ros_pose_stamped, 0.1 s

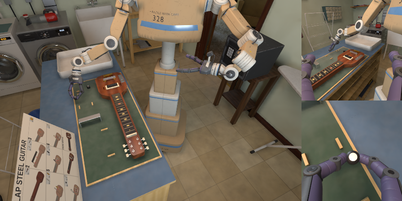R 467 -554 63, 64 6 -77, 9 -100 0, 15, tips 0 -14 145, 0 17 145. L 381 128 372, -25 -97 -7, -97 25 0, 126, tips 0 75 146, 0 -74 147. Base. Camera 1181 129 888, -68 -15 -71, -22 98 -1
right_pose: {position: {x: 0.4668, y: -0.5544, z: 0.0625}, orientation: {x: -0.939, y: -0.040, z: -0.340, w: 0.016}}
right_gripper: {position: 0.0152}
right_thumb: {thumb_x: 0.0000, thumb_y: -0.0143, thumb_z: 0.1450}
right_index: {index_x: 0.0000, index_y: 0.0175, index_z: 0.1454}
left_pose: {position: {x: 0.3809, y: 0.1279, z: 0.3721}, orientation: {x: 0.448, y: -0.578, z: 0.416, w: 0.541}}
left_gripper: {position: 0.1261}
left_thumb: {thumb_x: 0.0000, thumb_y: 0.0746, thumb_z: 0.1460}
left_index: {index_x: 0.0000, index_y: -0.0741, index_z: 0.1465}
base: {forward: 0.0000, left: 0.0000, turn_left: 0.000}

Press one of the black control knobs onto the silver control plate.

right_pose: {position: {x: 0.4668, y: -0.5537, z: 0.1005}, orientation: {x: -0.939, y: -0.040, z: -0.341, w: 0.017}}
right_gripper: {position: 0.0005}
right_thumb: {thumb_x: 0.0000, thumb_y: 0.0155, thumb_z: 0.1277}
right_index: {index_x: 0.0000, index_y: -0.0263, index_z: 0.1166}
left_pose: {position: {x: 0.3809, y: 0.1282, z: 0.3721}, orientation: {x: 0.448, y: -0.577, z: 0.416, w: 0.541}}
